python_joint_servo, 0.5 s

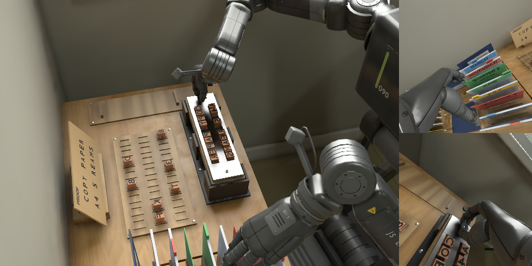R joints 79 60 -88 111 -121 114 -34, 410 -379 96, 1 0 -100, -13 -99 0, 15, tips 15 33 123, 24 61 125, 7 64 125, -10 43 56, -22 41 51. L joints 78 37 -40 97 52 -105 37, 552 229 324, -1 0 -100, -100 0 1, 96, tips 15 12 123, 21 -106 124, 4 -106 125, -13 -107 122, -28 -104 102. Torso joints 282. Base. Camera 776 508 1015, -25 -61 -75, -93 37 1
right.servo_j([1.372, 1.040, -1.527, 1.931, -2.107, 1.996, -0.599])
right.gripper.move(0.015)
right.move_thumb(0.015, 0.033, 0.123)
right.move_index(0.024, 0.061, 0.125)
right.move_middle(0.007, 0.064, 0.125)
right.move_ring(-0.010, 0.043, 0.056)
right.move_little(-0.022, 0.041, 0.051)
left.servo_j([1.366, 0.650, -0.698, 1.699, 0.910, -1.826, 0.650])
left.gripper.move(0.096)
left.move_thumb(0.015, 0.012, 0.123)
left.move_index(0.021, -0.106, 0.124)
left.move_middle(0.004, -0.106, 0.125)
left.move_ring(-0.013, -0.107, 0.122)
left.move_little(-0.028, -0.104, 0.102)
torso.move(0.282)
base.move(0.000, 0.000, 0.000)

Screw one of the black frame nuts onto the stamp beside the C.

right.servo_j([1.665, 0.892, -1.905, 1.450, -1.340, 1.904, 0.264])
right.gripper.move(0.000)
right.move_thumb(0.017, 0.058, 0.113)
right.move_index(0.022, 0.048, 0.120)
right.move_middle(0.006, 0.048, 0.118)
right.move_little(-0.021, 0.041, 0.052)
left.servo_j([1.367, 0.651, -0.696, 1.702, 0.912, -1.829, 0.651])
